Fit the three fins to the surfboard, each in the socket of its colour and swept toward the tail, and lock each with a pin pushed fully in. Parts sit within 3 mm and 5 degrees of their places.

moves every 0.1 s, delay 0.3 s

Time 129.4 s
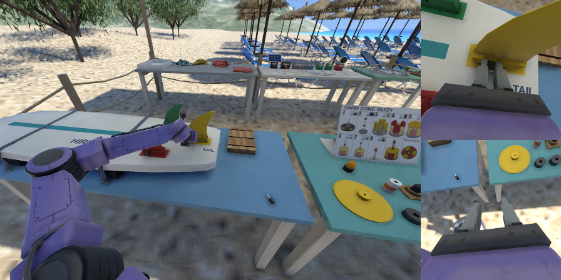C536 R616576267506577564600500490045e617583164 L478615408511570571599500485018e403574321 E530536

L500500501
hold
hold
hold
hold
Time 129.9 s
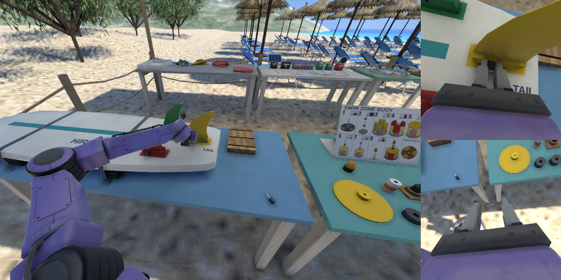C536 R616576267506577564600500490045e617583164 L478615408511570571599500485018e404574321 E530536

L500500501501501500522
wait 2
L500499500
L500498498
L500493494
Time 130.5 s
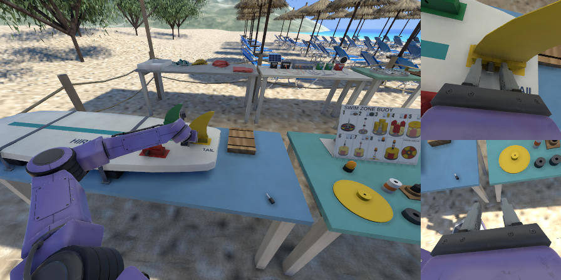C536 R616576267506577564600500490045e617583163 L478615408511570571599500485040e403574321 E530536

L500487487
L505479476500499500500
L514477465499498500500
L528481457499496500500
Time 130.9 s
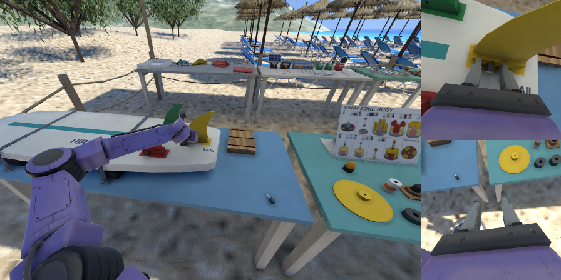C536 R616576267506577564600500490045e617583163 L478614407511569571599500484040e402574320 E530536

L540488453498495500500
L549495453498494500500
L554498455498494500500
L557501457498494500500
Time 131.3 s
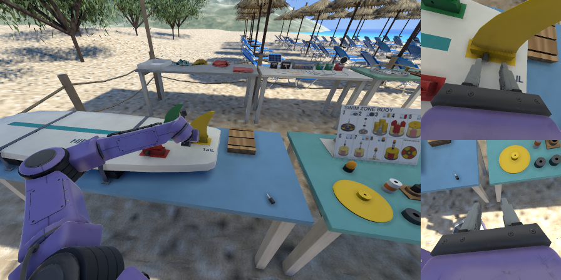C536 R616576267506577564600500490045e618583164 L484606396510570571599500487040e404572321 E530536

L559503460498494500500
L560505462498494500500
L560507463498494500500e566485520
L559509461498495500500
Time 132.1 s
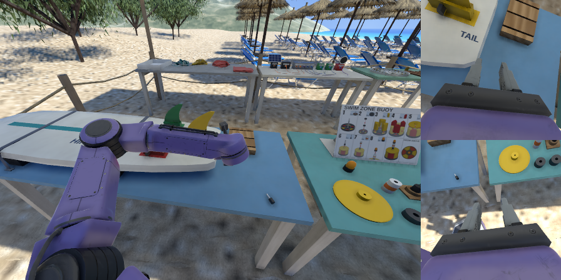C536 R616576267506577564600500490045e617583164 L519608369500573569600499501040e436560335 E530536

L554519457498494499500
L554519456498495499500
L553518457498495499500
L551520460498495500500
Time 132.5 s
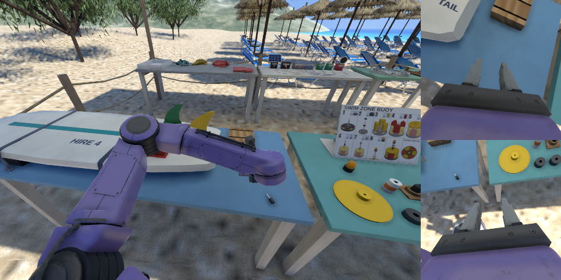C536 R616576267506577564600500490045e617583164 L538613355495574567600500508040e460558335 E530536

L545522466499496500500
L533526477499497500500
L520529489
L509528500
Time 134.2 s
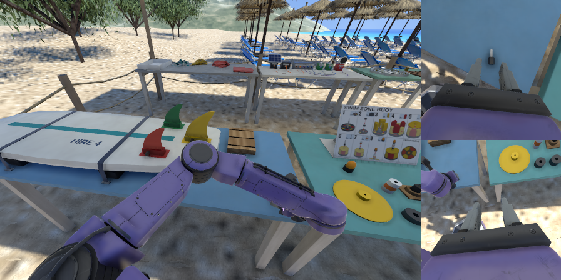C536 R616576267506577564600500490045e617583164 L565635336488576564598500519040e494572324 E530536

L499514507500497500500
L499509504
hold
L500502501
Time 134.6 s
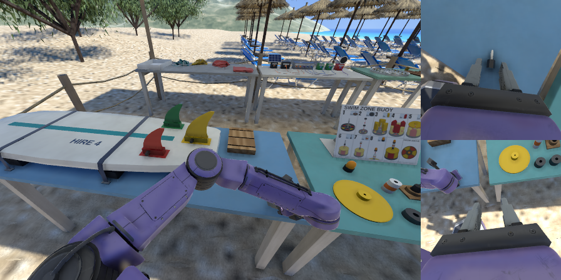C536 R616576267506577564600500490045e617583164 L565643341481577561596500529040e497578322 E530536

hold
L500500500500500500460
hold
hold
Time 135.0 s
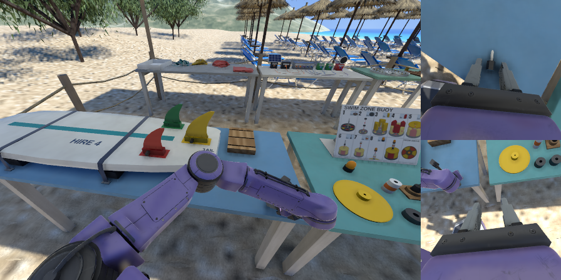C536 R616576267506577564600500490045e617583164 L565645342481577561595500530040e497579322 E530536

hold
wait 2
L499493500
L499484500
L496470503
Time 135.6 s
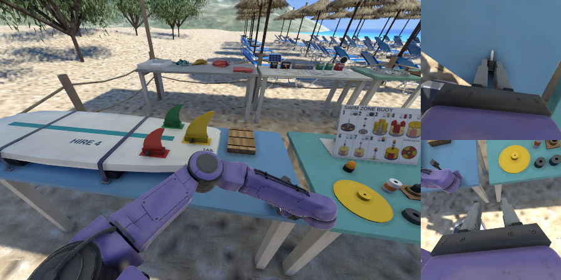C536 R616576267506577564600500490045e617583164 L565645342481577561595500530018e497579322 E530536

L490460506500501500500
L479454513500502500500
L468455519500503500500
L458458526500504500500
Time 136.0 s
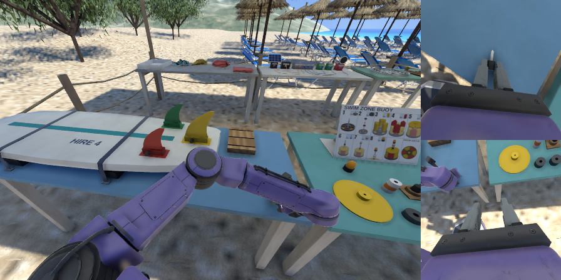C536 R616576267506577564600500490045e617583164 L565639342481577561595500530018e496576323 E530536

L451462530500504501500
L447464532500505501500
L446465532500505501500
L446465532500505500500
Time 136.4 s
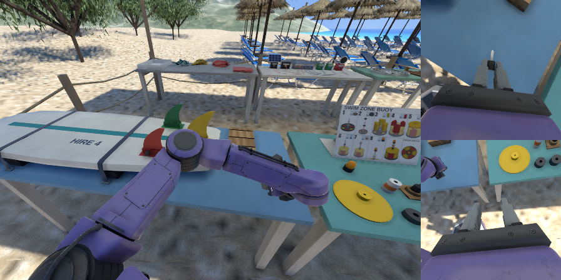C536 R616576267506577564600500490045e617583164 L554624349484577562597499526018e485566329 E530536

L446465533500505500500
L446466533500505501500
L445466533500505501500e437495497
L445468533500505501500
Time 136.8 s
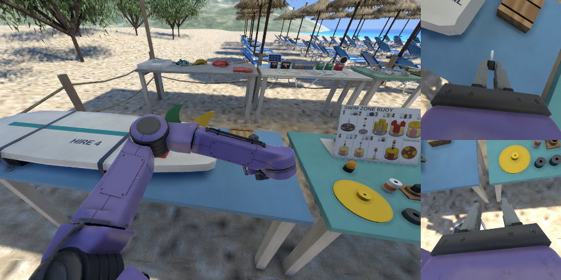C536 R616576267506577564600500490045e617583163 L534610361488577563598499519018e458557335 E530536

L445468533500505500500
L445470534500505500500
L445470534500505500500
L445471534500505500500
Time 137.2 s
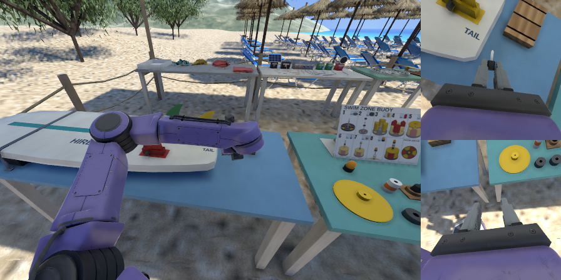C536 R616576267506577564600500490045e617583164 L516599372492577563599500513018e436556333 E530536

L445471534500505500500
L445473535501505500500
L445476536501505501500
L445483538501505501500
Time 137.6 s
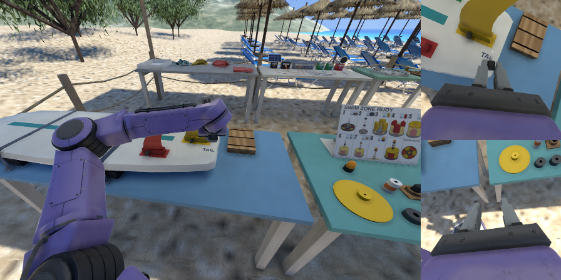C536 R616576267506577564600500490045e617583164 L497589384496577564600500506018e419558328 E530536

L445491540500505500500
L445499542500505500500
L445504544500505500500
L446507544501505500500
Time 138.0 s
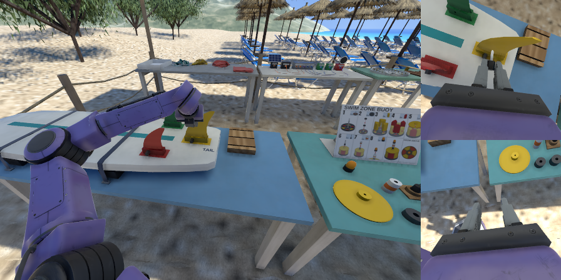C536 R616576267506577564600500490045e617583164 L478582396500577564600500500018e408562322 E530536

L447509544501505500500
L449514543501505500500
L452521543500505500500
L456531541500505500500
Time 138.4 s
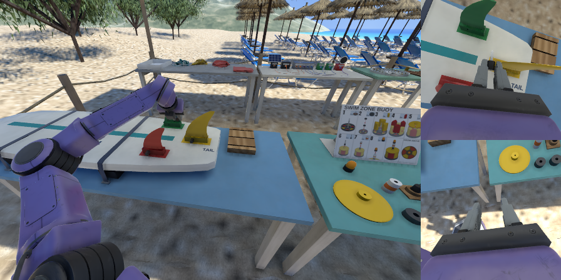C536 R616576267506577564600500490045e618583164 L462584409503577564600500495018e403566319 E530536

L461539539501505500500
L469543534501504500500
L477543529501503500500
L487541522
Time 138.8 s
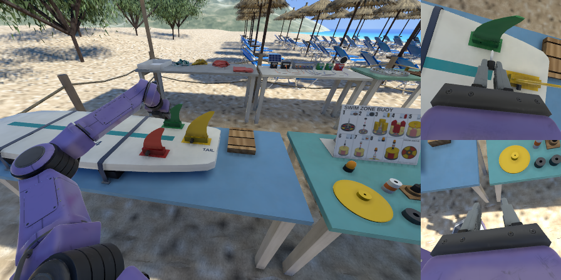C536 R616576267506577564600500490045e618583164 L444593426508577563599500488018e402570319 E530536

L494539517
L499533511500501500500
L501525508
L502516504
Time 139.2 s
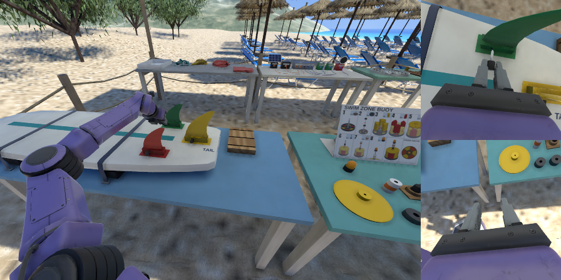C536 R616576267506577564600500490045e618583164 L438605434510577563599500485018e403572320 E530536

L501509502
L501504501
hold
hold
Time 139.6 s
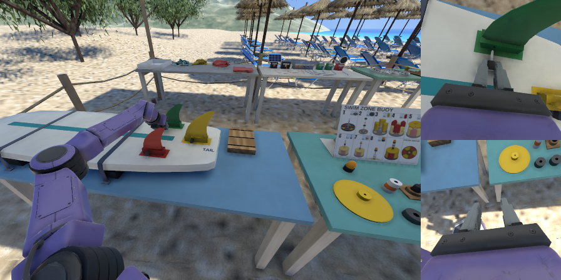C536 R616576267506577564600500490045e618583164 L438614436510577563599500484018e405573322 E530536

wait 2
L502500502
L503500504
L503500506
L502499507
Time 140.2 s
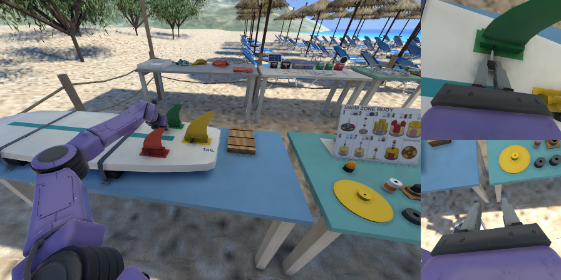C536 R616576267506577564600500490045e618583164 L438615437510577563599500484018e405573323 E530536

L501499507
L501499507
L501499507
L501500507
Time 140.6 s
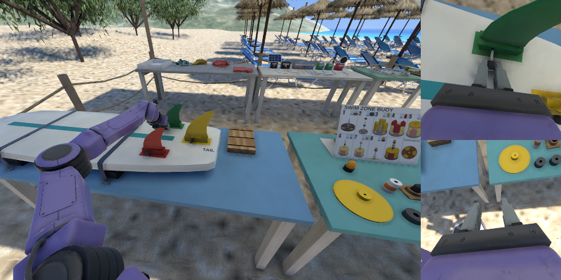C536 R616576267506577564600500490045e617583164 L439615438510577563599500484018e407573324 E530536

L501500507
L502500507
L501500507
L501499507
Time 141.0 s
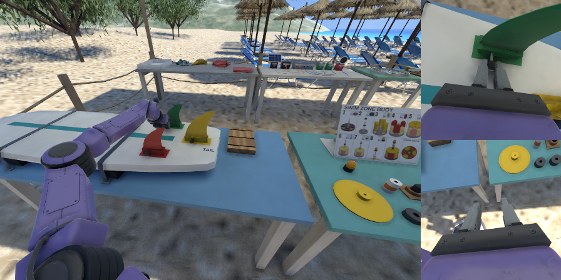C536 R616576267506577564600500490045e618583164 L439615441510577563599500484018e410572326 E530536

L501499507
L501499508
L501500508
L501500506
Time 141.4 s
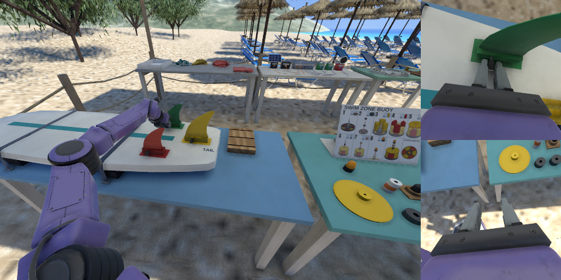C536 R616576267506577564600500490045e618583164 L440615443510577563599500484018e413572328 E530536

hold
L500500500
hold
hold
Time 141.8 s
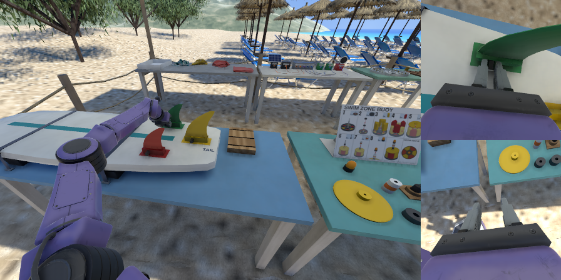C536 R616576267506577564600500490045e618583164 L440615445510577563599500484018e415572329 E530536

hold
hold
hold
L500500500500500500522
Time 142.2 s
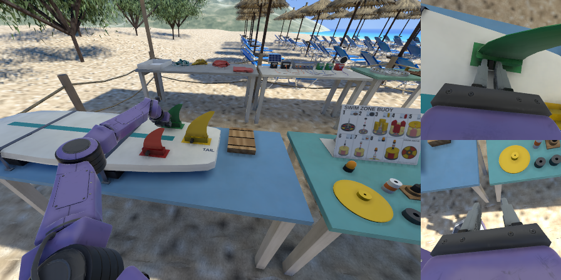C536 R616576267506577564600500490045e618583164 L440615445510577563599500484018e415572329 E530536

hold
hold
hold
L500497498
L499492493
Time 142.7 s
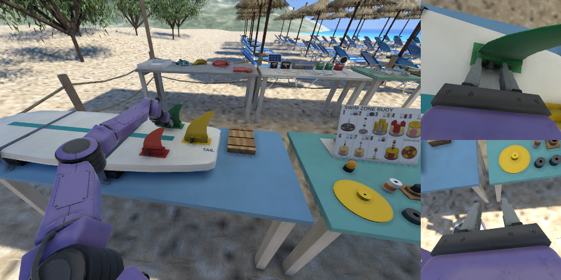C536 R616576267506577564600500490045e618583164 L440615445510577563599500484040e415572329 E530536

L498481487
L496467479
L497452476499500500500
L497441476498500500500
L500436477497500500500
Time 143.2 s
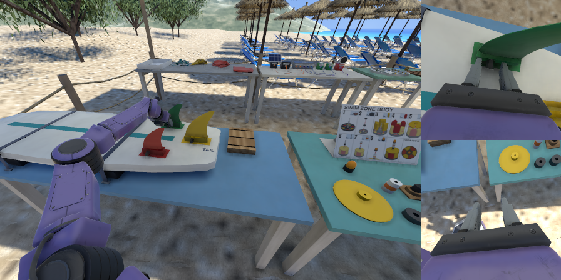C536 R616576267506577564600500490045e617583163 L440611443510577563599500484040e411571326 E530536

L504435476497500500500
L509437474496500501500
L513439471
L515446472497500501500
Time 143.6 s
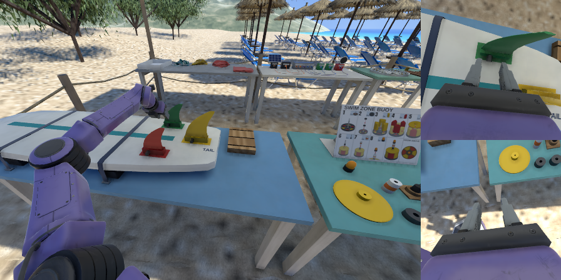C536 R616576267506577564600500490045e618583164 L439595436510578562599500484040e407567323 E530536

L513459477
L509473485498500500500
L505487492
hold
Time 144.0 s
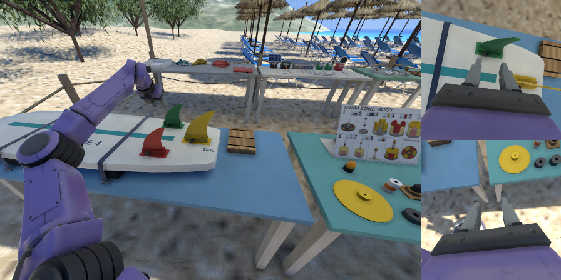C536 R616576267506577564600500490045e617583164 L443572425509580560599500484040e407560321 E530536

hold
hold
hold
hold
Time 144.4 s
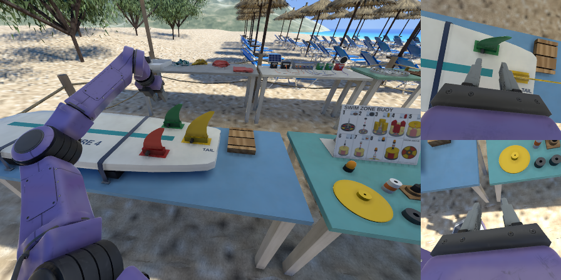C536 R616576267506577564600500490045e618583164 L445567422509581558599500484040e408558321 E530536

hold
hold
hold
hold
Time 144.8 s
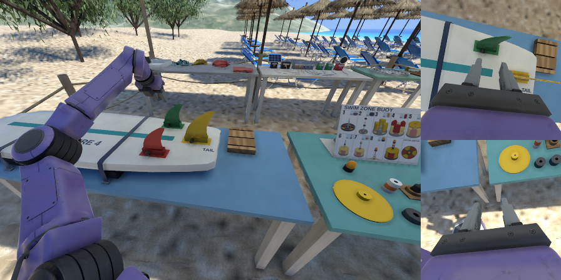C536 R616576267506577564600500490045e618583164 L445567422509581558599500484040e408558321 E530536

hold
hold
hold
hold
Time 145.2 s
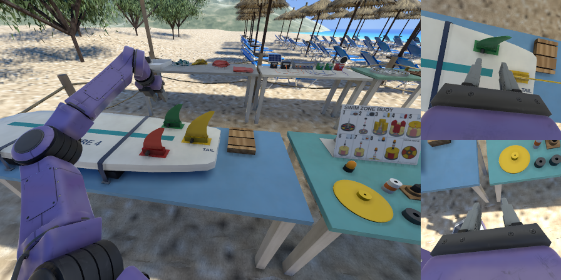C536 R616576267506577564600500490045e618583164 L445567422509581558599500484040e408558321 E530536

done
